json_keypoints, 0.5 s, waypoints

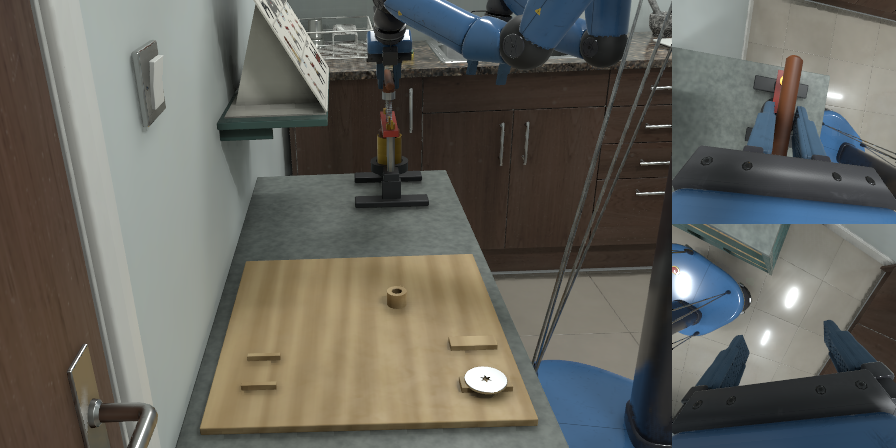R 307 -412 1031, 15 1 -99, 72 -69 11, 94. L 529 -156 1070, 8 -44 -89, -98 -18 0, 25. Base. Camera 335 1395 1408, 19 -89 -40, -98 -19 -4
{"right": {"points": [288.4, -412.8, 1149.7, 266.0, -372.5, 1025.1, 347.8, -450.9, 1037.1]}, "left": {"points": [519.1, -102.5, 1177.0, 506.8, -159.8, 1070.0, 550.9, -151.6, 1069.9]}, "base": [0.0, 0.0, 0.000]}

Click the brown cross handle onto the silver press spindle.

{"right": {"points": [288.2, -412.6, 1149.6, 265.8, -372.3, 1025.0, 347.6, -450.7, 1037.1]}, "left": {"points": [519.1, -102.2, 1179.3, 498.5, -161.2, 1072.4, 559.2, -150.0, 1072.3]}}
